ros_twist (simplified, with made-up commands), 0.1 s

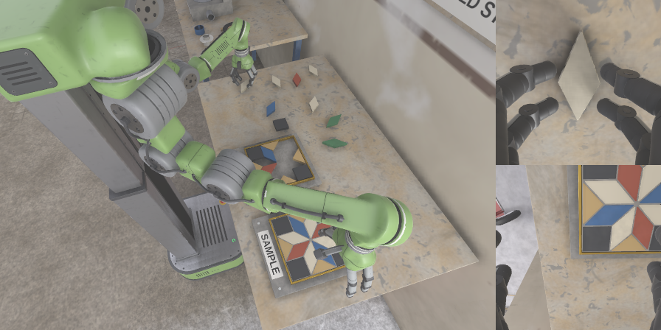R 401 -516 192, 0 0 -100, 0 100 0, 126, tips 18 -74 147, 18 74 147, -18 74 147, -18 -74 147. L 403 385 32, 0 0 -100, 81 -59 0, 36, tips 18 26 147, 18 -27 146, -18 -26 146, -18 26 146. Base. Camera 176 -620 867, 11 54 -83, 96 -29 -6

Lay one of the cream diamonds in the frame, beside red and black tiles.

right_twist: {linear: {x: 0.000, y: 0.000, z: 0.000}, angular: {x: 0.00, y: 0.00, z: 0.00}}
right_gripper: {position: 0.126}
right_thumb: {thumb_x: 0.000, thumb_y: 0.000, thumb_z: 0.000}
right_index: {index_x: 0.000, index_y: 0.000, index_z: 0.000}
right_middle: {middle_x: 0.000, middle_y: 0.000, middle_z: 0.000}
right_ring: {ring_x: 0.000, ring_y: 0.000, ring_z: 0.000}
left_twist: {linear: {x: -0.001, y: -0.005, z: -0.021}, angular: {x: 0.00, y: 0.00, z: -0.03}}
left_gripper: {position: 0.031}
left_thumb: {thumb_x: 0.000, thumb_y: 0.000, thumb_z: 0.000}
left_index: {index_x: 0.000, index_y: -0.009, index_z: 0.008}
left_middle: {middle_x: 0.000, middle_y: -0.009, middle_z: 0.008}
left_ring: {ring_x: 0.000, ring_y: 0.014, ring_z: 0.008}
cmd_vel: {linear: {x: 0.000, y: 0.000}, angular: {z: 0.00}}
